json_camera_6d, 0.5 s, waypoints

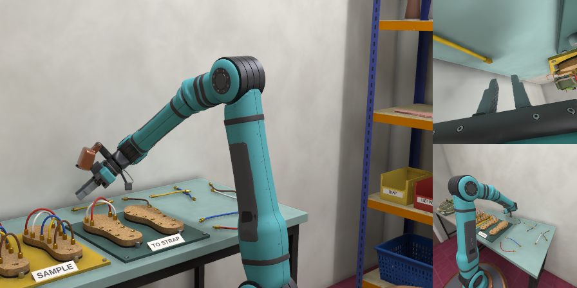R -441 164 1898, -74 65 -14, 34 19 -92, 24. Camera 627, 1 -98 -21
{"arm": {"position": [-0.441, 0.164, 1.898], "rotation": [0.575, 0.731, 0.366, 0.341, 0.192, -0.920], "gripper": 0.024}}

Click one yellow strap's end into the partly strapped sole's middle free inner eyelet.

{"arm": {"position": [-0.453, 0.175, 1.927], "rotation": [0.574, 0.729, 0.372, 0.339, 0.202, -0.919], "gripper": 0.024}}
